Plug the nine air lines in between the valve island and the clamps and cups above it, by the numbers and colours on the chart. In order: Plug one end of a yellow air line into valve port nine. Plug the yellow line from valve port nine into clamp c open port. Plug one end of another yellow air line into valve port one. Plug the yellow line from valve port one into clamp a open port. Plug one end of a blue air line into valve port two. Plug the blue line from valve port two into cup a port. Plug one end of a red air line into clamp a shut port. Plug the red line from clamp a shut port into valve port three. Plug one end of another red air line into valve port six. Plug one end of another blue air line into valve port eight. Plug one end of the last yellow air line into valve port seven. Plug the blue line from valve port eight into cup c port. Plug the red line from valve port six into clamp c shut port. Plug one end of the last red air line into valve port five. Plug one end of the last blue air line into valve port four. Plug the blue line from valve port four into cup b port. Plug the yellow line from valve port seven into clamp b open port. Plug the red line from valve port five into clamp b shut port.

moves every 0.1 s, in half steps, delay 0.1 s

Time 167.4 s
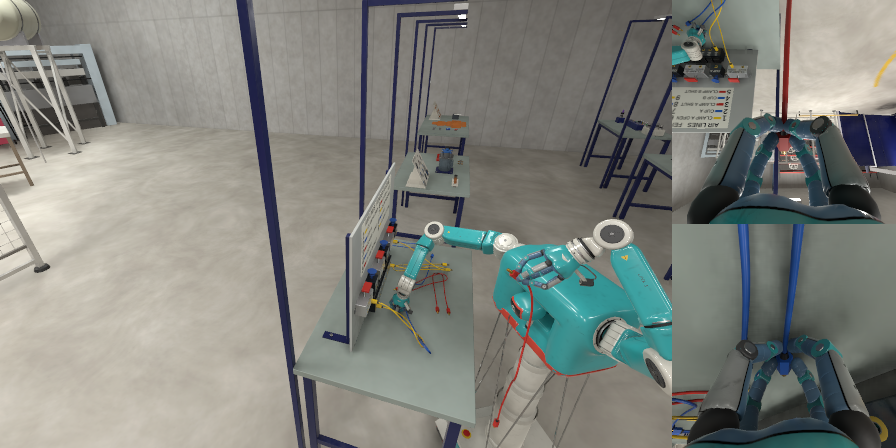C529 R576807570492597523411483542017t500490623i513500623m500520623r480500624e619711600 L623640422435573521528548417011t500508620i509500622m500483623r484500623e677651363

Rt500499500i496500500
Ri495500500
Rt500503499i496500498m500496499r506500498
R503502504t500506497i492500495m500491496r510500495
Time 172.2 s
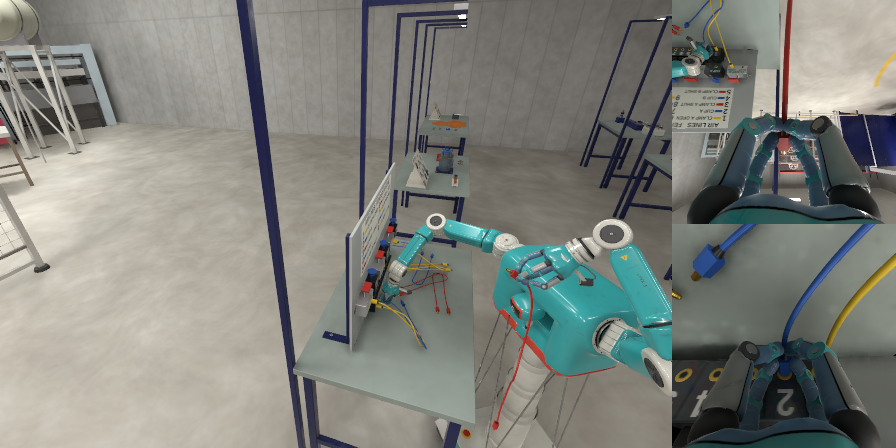C529 R560793571480598507411485457013t500492622i509500622m500518622r484500622e620701602 L623640422435573521528548417011t500508620i509500622m500483623r484500623e677652363

R494498504i464500464
R483496507
R475496510
R469496511
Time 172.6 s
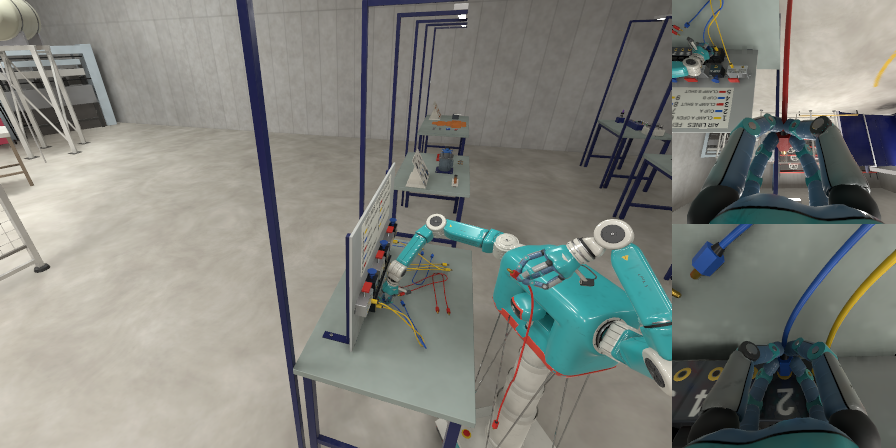C529 R560793571481598507411486457013t500492622i509500622m500518622r484500622e620701602 L623640422435573521528548417011t500508620i509500622m500483623r484500623e677652363

R472496510
Rm500462467
hold
hold
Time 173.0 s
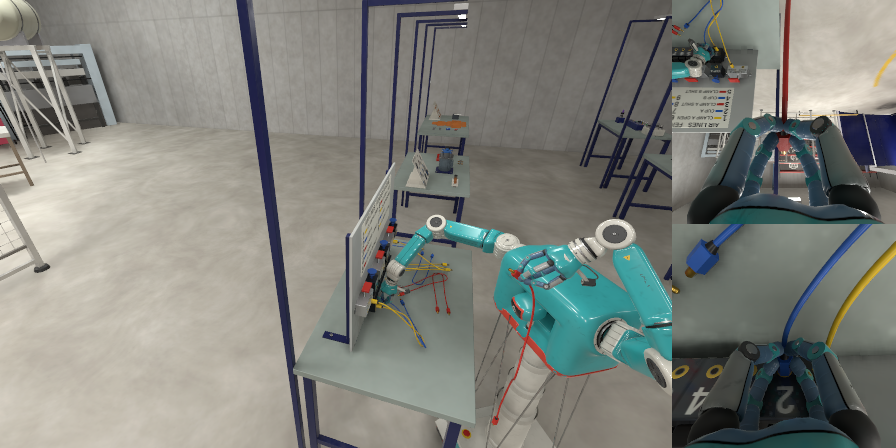C529 R559793571482598507411487457012t500491622i509500622m500517622r484500622e619702601 L624640422435573521528548417011t500508620i509500622m500483623r484500623e677652363

R492498503
R507498499
R510498498
Rt500526479i466500468m500464471r537500470
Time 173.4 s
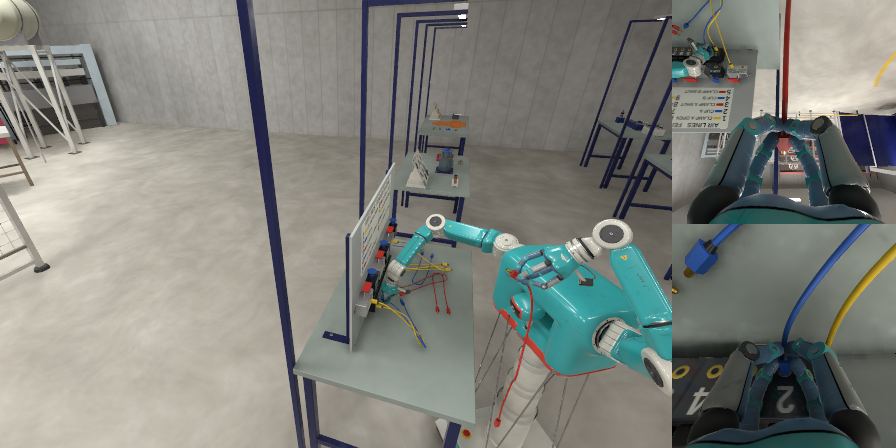C529 R559793571480598507411485457012t500492622i509500622m500518622r484500622e620701602 L622640422435573520528548417011t500508620i509500622m500483623r484500623e677652363

Rt500527478i465500466m500463469r537500468
Rt500528476i464500464m500462467r539500465
hold
R505498498t500522483i470500473m500467475r533500474
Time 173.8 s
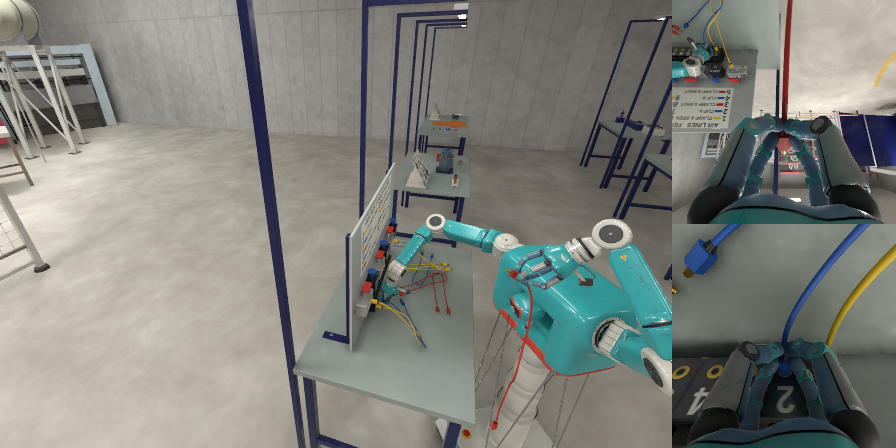C529 R559793571480598507411485457012t500492622i509500622m500518622r484500622e620701602 L622640422435573521528548417011t500508620i509500622m500483623r484500623e677652363

Rt500504495i490500492m500484491r515500491
R504498500t500487501i511500501m500503500r496500500
Rt500484502i516500502m500507501r491500501
Rt500483502i517500502m500508501r490500501
